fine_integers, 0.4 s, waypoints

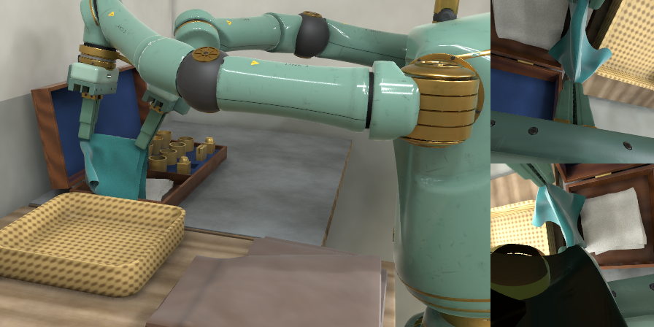R 603 174 137, 36 23 -90, 24 -96 -15, 10. L 701 212 148, 10 17 -98, -26 96 14, 2. Base. Camera 64 1033 411, 35 -89 -29, -92 -38 5
60312,17450,13706,-28707,-3145,-5838,990,70084,21221,14769,-3875,29862,2342,175,0,0,0

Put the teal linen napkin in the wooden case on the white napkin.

60721,13397,11889,-28822,-1872,-6105,564,70822,15746,13306,-2452,29741,2492,0,9,14,3
